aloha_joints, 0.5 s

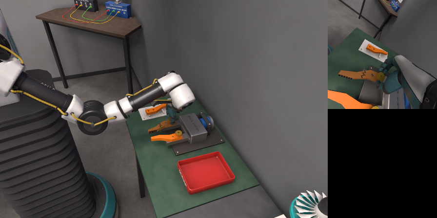R joints 40 17 69 49 -98 -67, 560 -269 77, 0 -1 -100, 34 94 -1, 29, tips 16 25 124, 24 69 125, 6 69 125, -10 43 56, -22 42 51. Torso joints 441. Base. Camera 180 -894 751, 37 67 -65, 88 -47 1
[0.704, 0.295, 1.212, 0.864, -1.718, -1.175, 0.30, 0.016, 0.025, 0.124, 0.024, 0.069, 0.125, 0.006, 0.069, 0.125, -0.010, 0.043, 0.056, -0.022, 0.042, 0.051, 0.441, 0.000, 0.000, 0.000]

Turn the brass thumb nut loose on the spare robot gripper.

[0.425, 0.144, 1.620, 0.218, -1.404, -0.114, 0.33, 0.015, 0.023, 0.125, 0.024, 0.070, 0.125, 0.006, 0.070, 0.126, -0.010, 0.042, 0.061, -0.022, 0.040, 0.055, 0.441, 0.000, 0.000, 0.000]
